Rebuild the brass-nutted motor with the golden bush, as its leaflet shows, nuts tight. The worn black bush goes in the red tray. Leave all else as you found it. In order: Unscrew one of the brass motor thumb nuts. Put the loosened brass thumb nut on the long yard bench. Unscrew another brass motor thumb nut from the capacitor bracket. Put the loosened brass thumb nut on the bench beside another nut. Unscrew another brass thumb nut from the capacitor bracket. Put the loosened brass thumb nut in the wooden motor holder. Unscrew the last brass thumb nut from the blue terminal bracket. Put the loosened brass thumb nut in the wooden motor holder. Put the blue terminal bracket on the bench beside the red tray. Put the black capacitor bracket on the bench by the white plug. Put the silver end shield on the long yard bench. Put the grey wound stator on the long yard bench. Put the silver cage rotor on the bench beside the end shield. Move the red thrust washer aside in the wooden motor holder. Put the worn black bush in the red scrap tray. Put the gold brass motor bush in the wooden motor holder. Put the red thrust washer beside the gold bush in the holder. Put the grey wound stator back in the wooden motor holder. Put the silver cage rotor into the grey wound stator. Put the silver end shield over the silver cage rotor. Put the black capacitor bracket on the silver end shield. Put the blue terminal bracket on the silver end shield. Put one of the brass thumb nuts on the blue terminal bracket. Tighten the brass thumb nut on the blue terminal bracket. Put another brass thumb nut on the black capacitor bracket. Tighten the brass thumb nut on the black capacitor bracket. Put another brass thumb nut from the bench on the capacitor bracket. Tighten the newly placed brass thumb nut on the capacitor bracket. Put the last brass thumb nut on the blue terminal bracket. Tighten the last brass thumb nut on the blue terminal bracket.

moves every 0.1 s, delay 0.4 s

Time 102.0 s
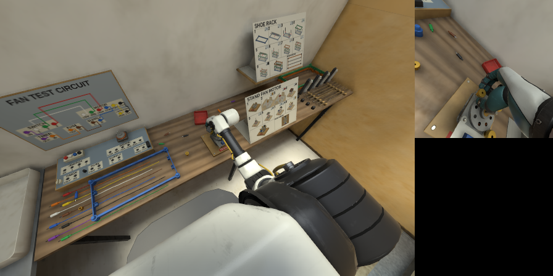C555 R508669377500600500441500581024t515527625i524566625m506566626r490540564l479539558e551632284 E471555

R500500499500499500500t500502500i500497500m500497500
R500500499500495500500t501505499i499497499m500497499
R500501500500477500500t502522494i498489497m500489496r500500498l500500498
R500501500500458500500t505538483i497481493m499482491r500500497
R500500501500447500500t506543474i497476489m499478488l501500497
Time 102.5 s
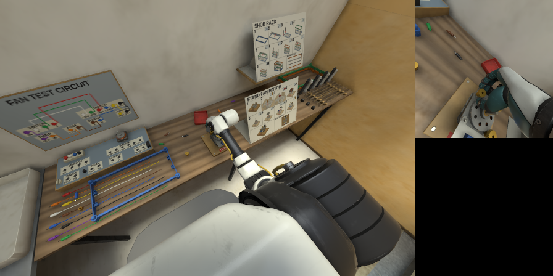C555 R508669377500600500441500581024t515527624i524566625m506566626r490540566l479539560e550633284 E471555

R500500501500444500500t504538479i497479491m500482491r500500497
R499499501500443501500t502534482i495481492m500484492r500500497l501501497
R498499500499442501500t501529486i493485494m499486494
R499499500499443501500t500523490i496487495m498489495r500500497l500500498
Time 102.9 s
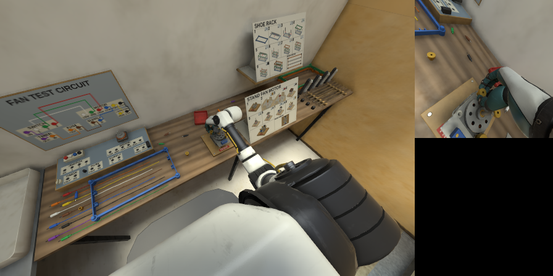C555 R508670377501600500416501554011t517535623i524562625m505560624r490540564l479539558e555630289 E471555

R498500501500448501500t498514495i498491498m501494498l500500498
R498500500500453500500t497508497i499494498m501496499r500501497l500500498
R498499499500461500500t496505499i499495499m501498500l500501498
R499500499500476499500t496502500i499496499m501499500l500501498
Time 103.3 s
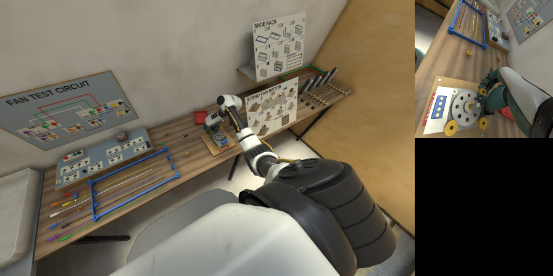C555 R508670377501600500402501479010t518536623i524562625m505560624r490540561l479540555e550621306 E471555

R499500499t497504499i499496499r499501499
R500500499500498499500l500501499
Rt498502499i499498499m501500499r500502499
Rt498501499r500501501l500500501
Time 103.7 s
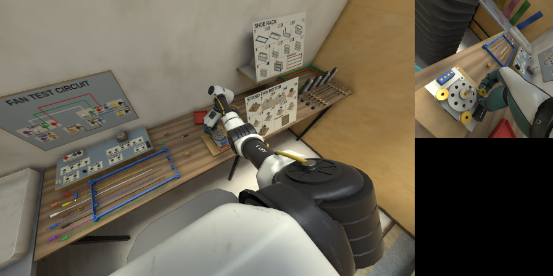C555 R508670377499600500431500428013t516534624i524562625m505561625r490541557l479540552e534608320 E471555

hold
Rt500501500i500499500m500499500r500499501
R499500499500502500500t501500500i501500500m499500500r500499499l500500499
R500501500501513500500t501498500i500502500m499502500
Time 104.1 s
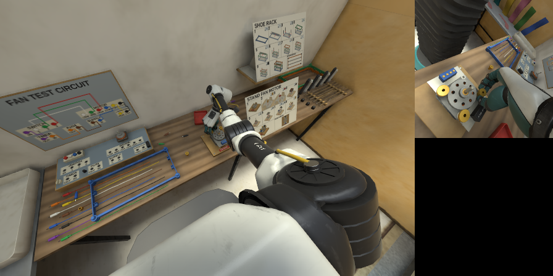C555 R508669377500600500434500425014t515533624i524562625m506562625r490542557l478541551e531606322 E471555

R500501499501529500500t500497500i500503500m500503500
R500501498500539500500
R500500498500547500500
R500501498500553500500t500499500r500500501l501500501
R499501498500557501500t500499500m500501500r500498503l500500503
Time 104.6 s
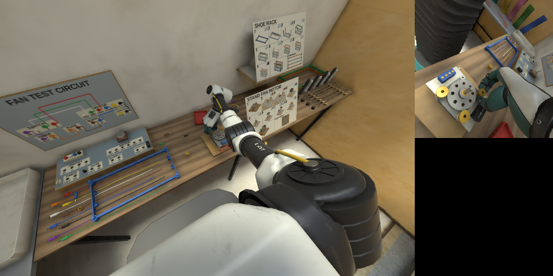C555 R508670377500600500429501429016t515532624i525564625m505563625r490541557l478541551e533608320 E471555

R499501498500557501500t500498500r500499506l500499503
R499500498501556500500
R499501499501556500500i499500500l501498503
R498501499501554500500r500500502
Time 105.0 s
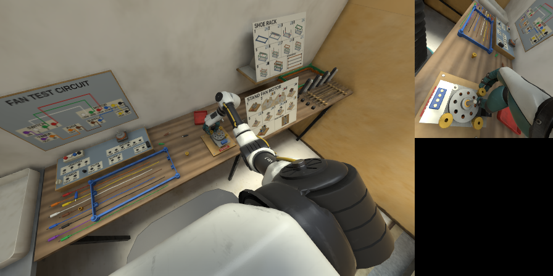C555 R508670377502600500401502483021t515529624i524566625m506565625r490541557l478541551e549620307 E471555

R499501499501538500500r500500502l501499503
Rr500500502
R500501501501504499500m501500500r500500502l500500502
hold
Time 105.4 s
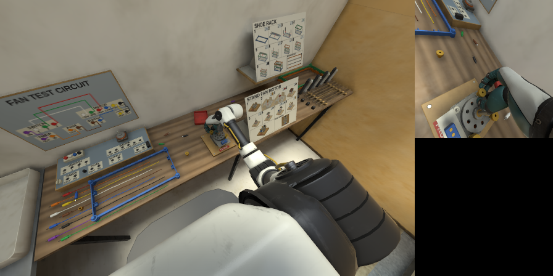C555 R508669377501600499418501557023t515528624i524566625m506566625r490540562l478540555e555629291 E471555

Rr500500501l500500502
R499501499t500503500i500496500m500496500
hold
R499501499500489500500m500496500
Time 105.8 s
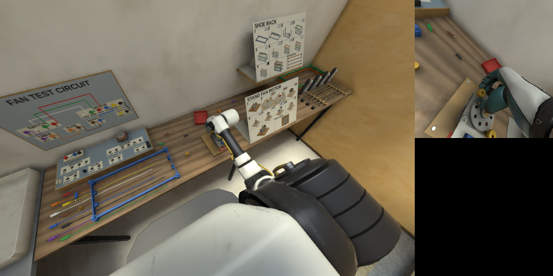C555 R508669377500600500441500581023t515528624i523566625m506566625r490540565l479539558e551632284 E471555

R500501499500469500500t501501500m500499500
R501501500500452500500t502516495i499492497m499493497r500500498l500501498
R500501500500445500500t504531487i498484494m499486493r500500497l501500497
R500500500500444500500t504536482i497480492m499483491l501501497
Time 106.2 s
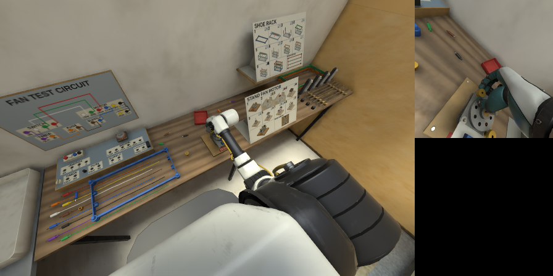C555 R508669377500600500440500580018t515530624i524563625m506563625r490540566l478539560e551633284 E471555

R499499500500443500500t504532484m499485493r500500497l501501497
R499499500499442501500t503531485r500500497
R499499500499444501500t502528487i497482493m500487494l500500498
R499499500499450500500t502523491i497485495m501490496r500500497l500500498
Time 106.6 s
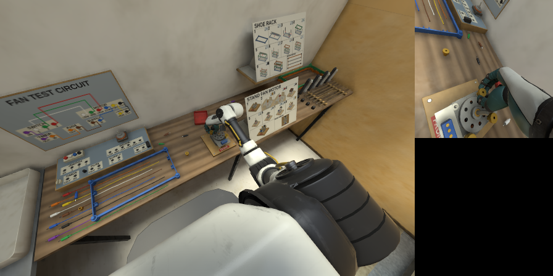C555 R508670377501600500405501530012t516534623i524562625m506560624r490540564l479539557e556627294 E471555

R499500500500455500500t501518493i498488496m501493497l500500498
R499499499500467500500t500512496i498491497m501495498r500501497l500501498
R500499499500482500500t499508498i498493498m501497499l500501498
Rt499505499i498494499m501498500r500501498
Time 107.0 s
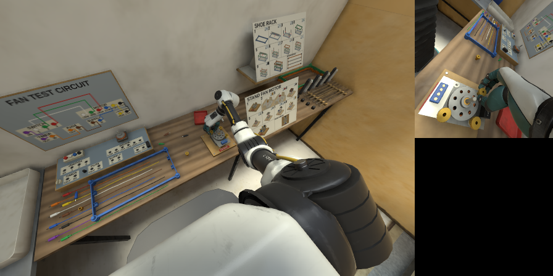C555 R508670377500600501414500448011t516535623i525562625m505559624r490540560l479540554e540614315 E471555

R500500499t499504499i499495499m500499500l500501499
R500500499i499494498r499501499
Rt500503499i499497499
R500500499500501500500t500501500i499499500m500499500r500500501
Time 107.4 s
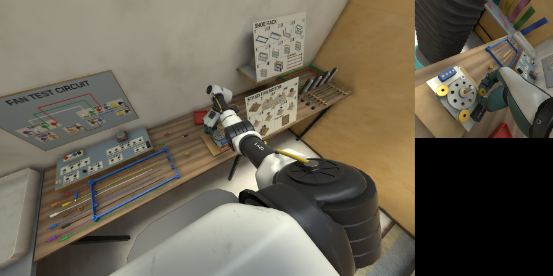C555 R508670377500600500434500425013t515534623i524562625m506561625r490541557l478541552e531606321 E471555

R500500499500506500500t500499500i500502500m500501500r501499501l500499500
R500501499500520499500t500497500i500503500m500504500
R500501499500533499500t500497500i500504500
R500501498500542500500
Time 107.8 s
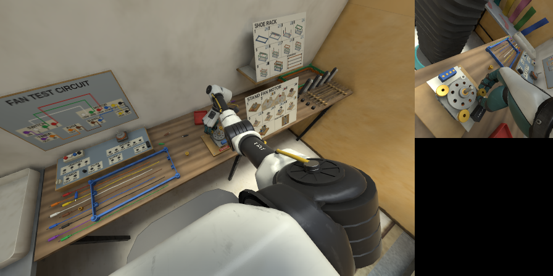C555 R508670377500600500434500425014t515533624i524563626m506561625r490542556l478542551e531606322 E471555

R500500498501549500500i500501500
R499500498501555500500t500499500m500501500r500499502l501499503
R499500498501557501500r499500503
R498501498501557501500r500500502
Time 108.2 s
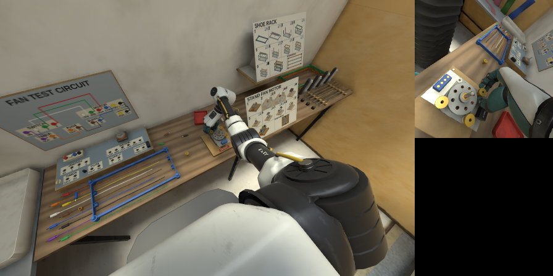C555 R508670377501600500414501449021t514530624i524567626m506565625r491541557l478541551e538612317 E471555

R498501498501557501500t501499500r500500503l500500503
R498501498501557501500r500500503
R498500499501548500500r499500503l500499503
R499500499501529500500m501501500l500499502
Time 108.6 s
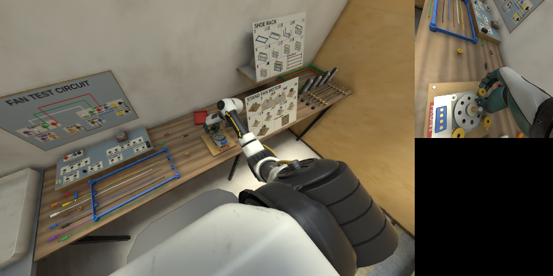C555 R509670377502600500402502520022t514529624i524567626m506566625r490540560l479540554e553624301 E471555

R499501500t500499500r500500502l500499502
Rr500500502
Ri500499499r500500502l501500502
hold
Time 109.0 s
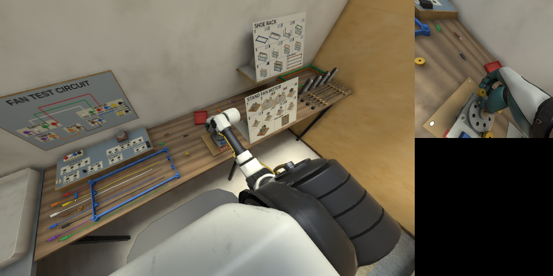C555 R508669377500600499438501578023t515528624i524567626m506566625r490540563l478539557e552632286 E471555

Rr500500501
hold
Rt500503500i500497500m500495500
hold
R499500499500491500500t500503501i500497501
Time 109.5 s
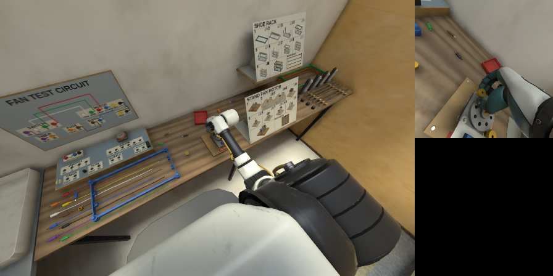C555 R508670377500600500441500581024t515527624i524566625m507567625r490540566l479539560e551633284 E471555

R499501500500472500500t500500501i500500501m499500500
R500501500500454500500t501508498i499496499m499496498r500500499l500500499
R501501500500446500500t502521492i498490496m499489495r500500497l500500498
R501500500500443500500t501519493m500489496l501500497
R500500500499443501500t500521492i498488496m500487495r500500497
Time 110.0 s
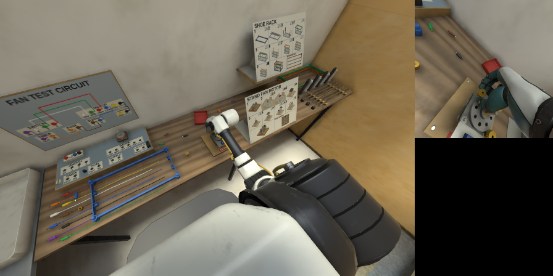C555 R508670377500600500438500578018t515530624i524564625m507562625r490540566l479539560e551632285 E471555

R499499500499442501500t501525490i498485495m500485494r500500497l501501497
R499499500499444501500m500486494r500500497
R500499500500449500500t500522491i498487496m500488495r500500497l500500498
R500500500500454500500t499518493i498491497m500490496r500500497l500500498
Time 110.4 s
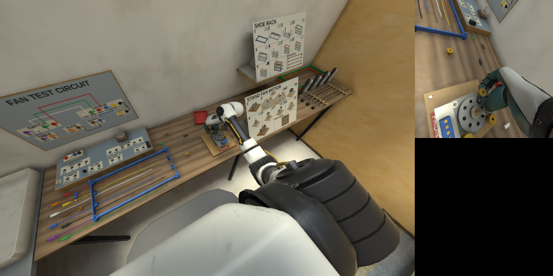C555 R508670377501600501401501512012t517534623i523562625m506561625r490540563l479539557e552623303 E471555

R500499499500465500500t499512496i498493498m500492497l500500498
R500499499500481499500t498508498i499495499m500494498r500501497l500501498
R500500499500494499500t498505499i499496499m500495498l500501498
Rt498503499i499497499m500496498
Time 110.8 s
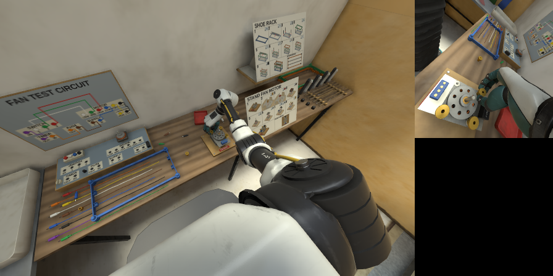C555 R508670377500600501414500450012t517534623i524561625m506560625r490540560l479540555e540614315 E471555

Rt499502499i499498499m500497498r499502500l500501500
Rt499502499i500499499m500497499r500501501
R500500500500501499500t500501500i500499500m500499500
R500500500500505500500t500499500i500501500m500501500r500499500l500499500
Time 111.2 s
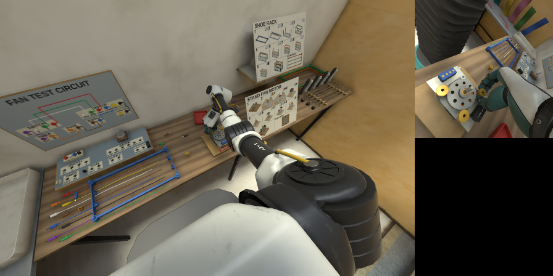C555 R508670377500600501434500425014t516533624i524562625m506561625r490541557l479540552e531606321 E471555

R501500500500518500500t500497500i500503500m500503500r500499499
R501501499501532500500t500496500i500504500m500504500
R500501498500542500500t500497500
R499500498500549500500
R499500498500555500500m500501500r500500501
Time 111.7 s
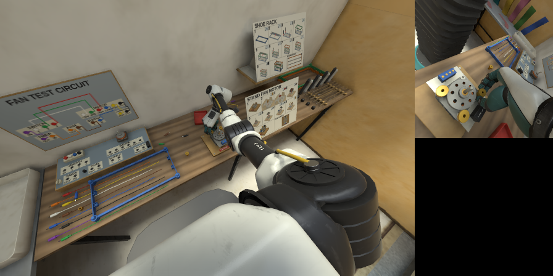C555 R508670377500600500432500426016t516531624i524563626m506562626r490542558l478541552e531606321 E471555

R499500497500557500500r500500502l501500502
R498501497501558501500i500499500l501499503
R498501498501557501500r500500502l501499503
R498501498501557501500r500500502l500499504
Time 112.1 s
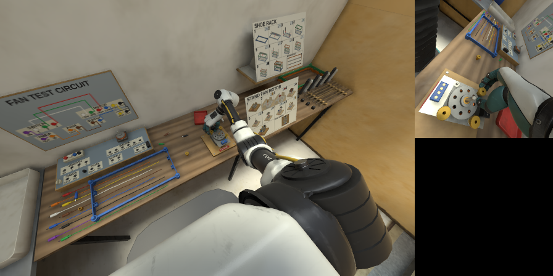C555 R508670377501600500404501470023t515528624i524567626m506566626r490541557l478540552e546618310 E471555

R498500499501550500500l500500503
R498500499501531500500r500500502l500500503
Rr500500502
Rl500500502
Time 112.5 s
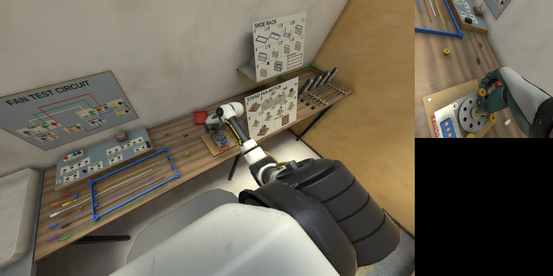C555 R508670377501600499416501554023t515528624i524566626m506567626r490541559l479539555e555630289 E471555

Rr500500502
Rr500500502
R499501499
Rr500500502
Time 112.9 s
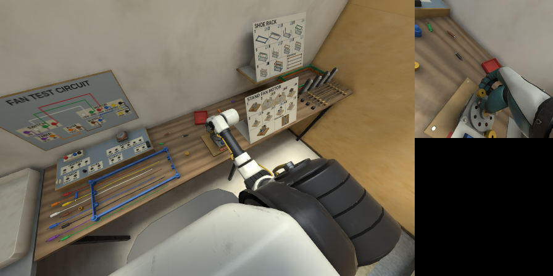C555 R508669377500600500441500581023t515528624i524566626m506567626r490541562l478539558e551632284 E471555

R499502499
Rr500500502
hold
hold
Rt500503501i500495500m500495500
